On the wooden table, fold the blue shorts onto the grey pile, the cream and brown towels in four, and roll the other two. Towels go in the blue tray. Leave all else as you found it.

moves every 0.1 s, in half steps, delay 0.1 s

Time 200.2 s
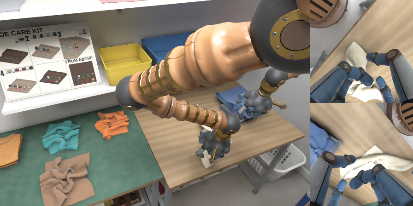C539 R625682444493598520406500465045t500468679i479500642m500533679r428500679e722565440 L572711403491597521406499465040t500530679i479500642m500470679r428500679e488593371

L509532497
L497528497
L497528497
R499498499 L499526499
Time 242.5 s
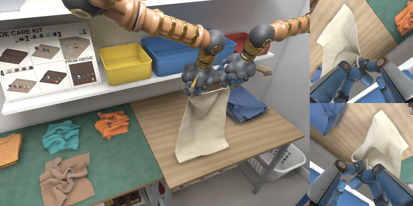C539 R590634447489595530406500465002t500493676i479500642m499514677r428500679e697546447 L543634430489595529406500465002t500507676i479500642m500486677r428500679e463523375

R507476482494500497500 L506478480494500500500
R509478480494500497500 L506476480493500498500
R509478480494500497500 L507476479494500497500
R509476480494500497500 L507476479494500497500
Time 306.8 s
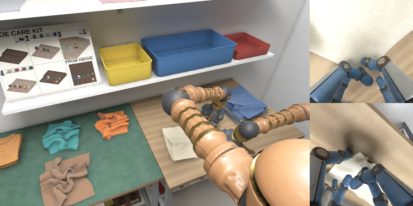C539 R594725426484591538403494475040t500453679i479500642m500512678r452500679e704649426 L584725471489598517403493475040t500512679i479500642m500452679r428500679e522617391

hold
R500500497 L499500496
R500502497
L499500499
hold
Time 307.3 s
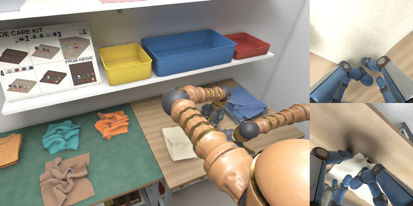C539 R594726426484591538403494475040t500453679i479500642m500512678r452500679e705649425 L584725471489598517403493475040t500512679i479500642m500452679r428500679e523617391

L500500497
Le504498501
hold
hold
R499500499
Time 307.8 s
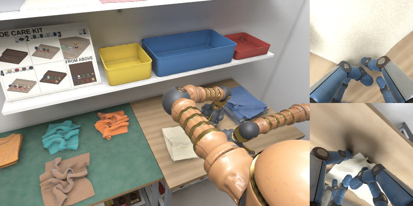C539 R594726426484591538403494475040t500453679i479500642m500512678r452500679e705650426 L584726471489598517403493475040t500512679i479500642m500452679r428500679e523616391

R499502499
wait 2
Rt500501500 Lm500507501
Rt500502500
Rt500503499 Lm500508501
Lm500509500
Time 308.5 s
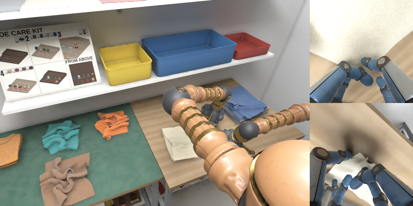C539 R594726426484591538403494475039t500454679i479500642m500512678r452500679e704650426 L584726471489598517403493475036t500512679i479500642m500457680r428500679e523616391

Rt500500499 Lm500508500
Rt500498501 Lm499510499
Rt500497501 Lm500506499
Lm500503499
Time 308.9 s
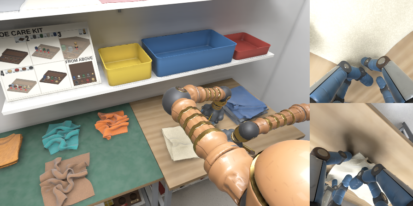C539 R594726426484591538403494475037t500455678i479500642m500512678r452500679e705650426 L584726471489598517403493475027t500512679i479500642m500466680r428500679e523616391

Lm500499499
hold
hold
Rt500510502
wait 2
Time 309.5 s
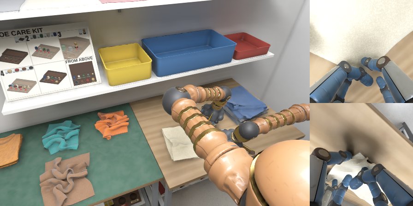C539 R594726426484591538403494475035t500458680i479500642m500512678r452500679e705650426 L584726471489598517403493475025t500512679i479500642m500468679r428500679e523616391

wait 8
R497502497
hold
hold
Lm500507500
hold
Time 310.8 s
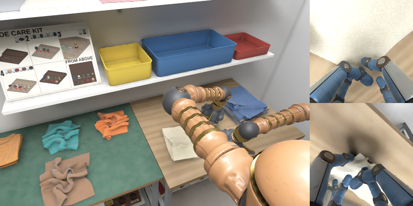C539 R594726426485591539403494475030t500463680i479500642m500512678r452500679e704650426 L584726471489598517403493475025t500512679i479500642m500468679r428500679e523616391

Lm500507500
Lm500507500
Lm500507500
hold
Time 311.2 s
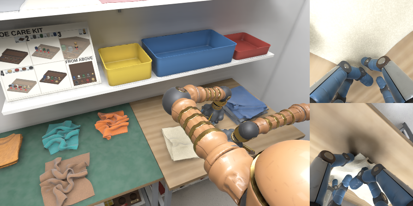C539 R594726426485591539403494475030t500463680i479500642m500512678r452500679e704650426 L584726471489598517403493475019t500512679i479500642m500474680r428500679e523616391

Lm500505499
hold
hold
Rt500508503
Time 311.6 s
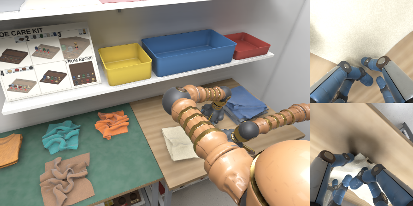C539 R594726426485591539403494475030t500463680i479500642m500512678r452500679e704650426 L584726471489598517403493475014t500512679i479500642m500479679r428500679e523616391

hold
Rt500507502
hold
hold
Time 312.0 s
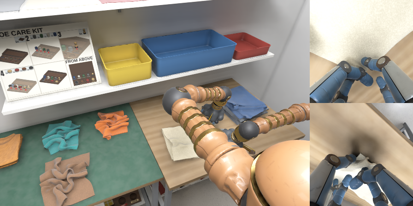C539 R594725426485591539403495475024t500469684i479500642m500512678r452500679e704649426 L584726471489598517403493475014t500512679i479500642m500480679r428500679e523616391

L499500499
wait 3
Lt500485491m500513494
Lm500515492
Lm500514492
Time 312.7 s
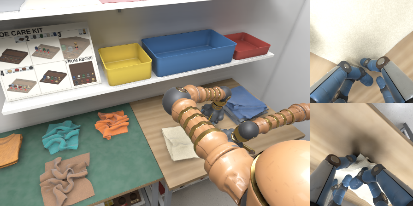C539 R594725426485591539403495475023t500470684i479500642m500512678r452500679e704649426 L584726471489598517403493475005t500507676i479500642m500483678r428500679e523616391

Lt500490494m500514492
Lm500513493
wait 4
Rt500514498m500485492
Rt500521492m500485491
hold
Rt500513494m500492494
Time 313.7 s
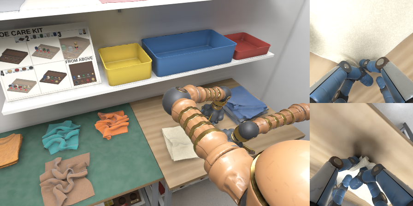C539 R594726426485591539403495475006t500480682i479500642m500505675r452500679e704650426 L584726471489598517403493475003t500506676i479500642m500484677r428500679e523616391

Rt500513495m500492494
Rt500513494
Rt500514493
Rt500514493
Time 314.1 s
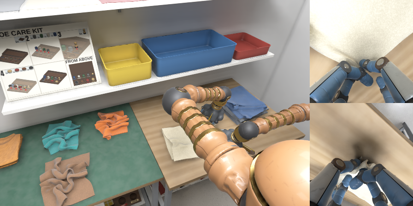C539 R594726426484591538403494475003t500484680i479500642m500507675r452500679e704650426 L584726471489598517403493475003t500506676i479500642m500484677r428500679e523616391

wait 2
R497488497 L497488497
R494476497 L494476497
R492470497 L493470496
R493470496 L493470496
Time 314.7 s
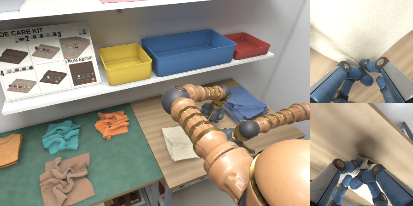C539 R593723426484591538403494475002t500485680i479500642m500507675r452500679e704649426 L583723471489598517403493475003t500506676i479500642m500484677r428500679e522615391

R494472497 L493470496
R494472497 L494470497
R493470496e489482511 L494470497e499482501
R494472497 L494472497
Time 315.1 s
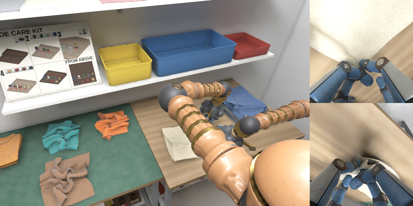C539 R592717426484591538403494475002t500485680i479500642m500507675r452500679e703647428 L582717471489598517403494475003t500506676i479500642m500484677r428500679e519612390

R496484499 L496482496
L497494497
hold
hold
